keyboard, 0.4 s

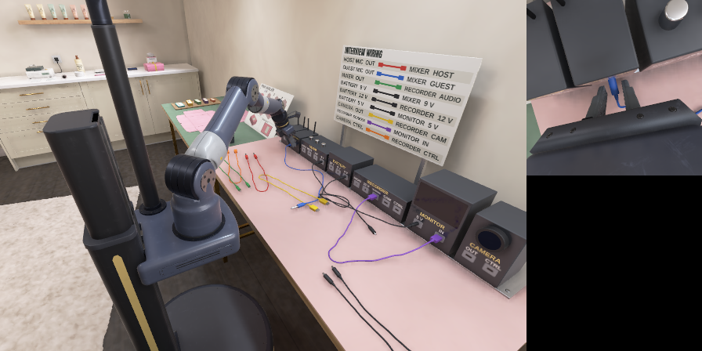R 139 552 1269, 38 90 20, 46 1 -89, 30. Base. Camera 1429, -1 51 86, 100 1 0

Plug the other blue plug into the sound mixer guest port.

> a14 r32 s30
